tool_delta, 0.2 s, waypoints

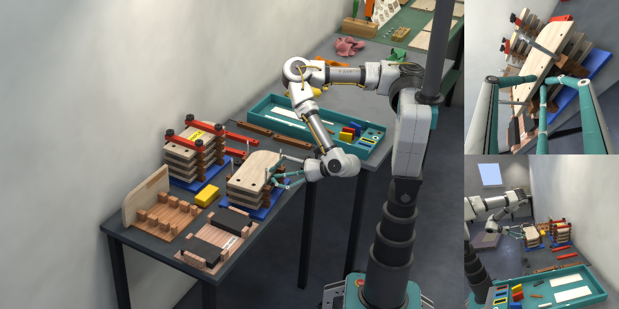R 148 1325 1774, -82 42 38, 38 91 -19, 17, tips 0 -19 194, 9 10 194, -9 10 194. Base. Camera 1437, 0 57 82, 100 0 0

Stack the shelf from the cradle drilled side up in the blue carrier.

R500503495500500500498t500503500i499500500m501501500 B500500500
